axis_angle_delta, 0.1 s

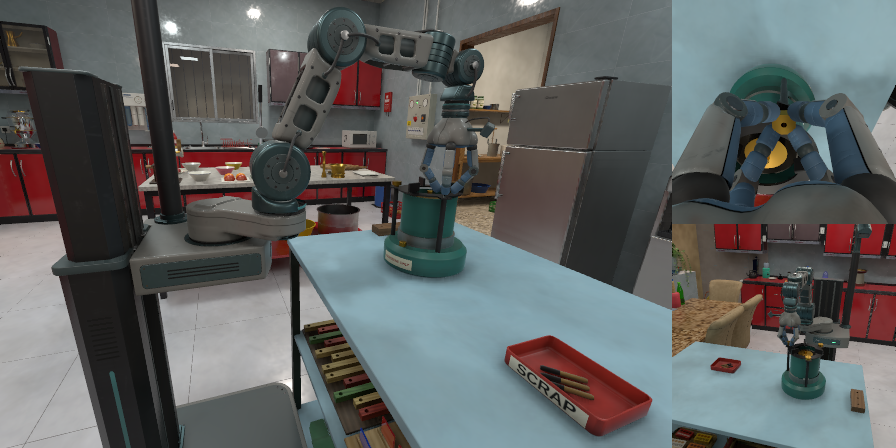R 585 -129 242, 0 0 -100, -77 64 0, 20, tips 0 -19 156, 19 0 157, 0 19 156, -19 0 157. Base. Camera 72 -758 374, 33 90 -29, 94 -34 2

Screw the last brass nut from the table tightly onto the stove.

position: 0.0 0.0 -0.2; gripper: 0.5; thumb: 0.0 1.1 -0.5; index: -2.0 -0.1 -1.1; middle: 0.0 -1.8 -0.9; ring: 1.9 -0.1 -1.0
base: 0.0 0.0 0.0
